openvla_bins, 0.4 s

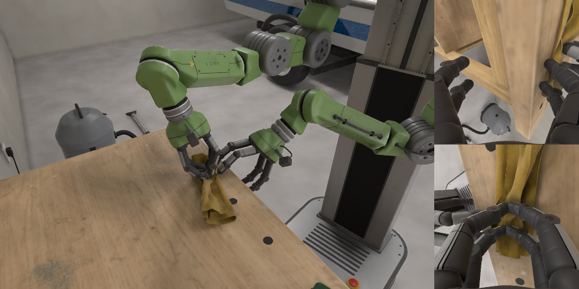R -25 57 723, 35 80 48, -89 45 -10, 0, tips 18 -2 146, 18 7 146, -18 3 145, -18 -6 146. L 44 79 784, -71 68 19, -64 -50 -59, 100, tips 18 58 147, 18 -58 147, -18 -58 147, -18 58 147. Camera 1364, -3 -82 -58

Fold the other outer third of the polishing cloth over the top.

129 131 129 145 122 139 0 128 128 128 128 128 128 128 128 128 128 128 128 128 128 128 128 128 128 202 128 128 128 128 128 128 128 128 128 128 128 128
